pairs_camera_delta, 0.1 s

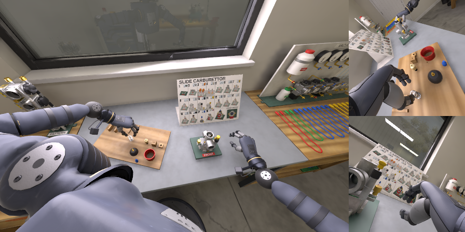R 317 128 637, -16 -5 99, 5 -100 -4, 23, tips 15 28 124, 24 66 125, 6 66 126, -10 40 66, -21 39 60. L -250 102 657, 0 67 74, -99 12 -10, 30, tips 15 -24 124, 24 -69 126, 6 -70 125, -10 -40 66, -21 -39 60. Base. Head 32 48. Camera 632, 0 -67 -74

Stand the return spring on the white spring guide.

R: position x=+0 y=+0 z=+0 thumb thumb_x=-1 thumb_y=+0 thumb_z=+0 index index_x=+0 index_y=+1 index_z=+0 middle middle_x=-1 middle_y=+0 middle_z=+0 ring ring_x=+0 ring_y=+0 ring_z=+0 little little_x=+0 little_y=+0 little_z=+0 | L: position x=-10 y=+1 z=+3 rotation rx=+0.0 ry=-0.1 rz=+0.2 thumb thumb_x=+0 thumb_y=+0 thumb_z=+0 index index_x=+0 index_y=+0 index_z=+0 middle middle_x=+0 middle_y=+0 middle_z=+0 ring ring_x=+0 ring_y=+0 ring_z=-1 little little_x=+0 little_y=+0 little_z=+0 | base forward=+0 left=+0 turn_left=+0.0
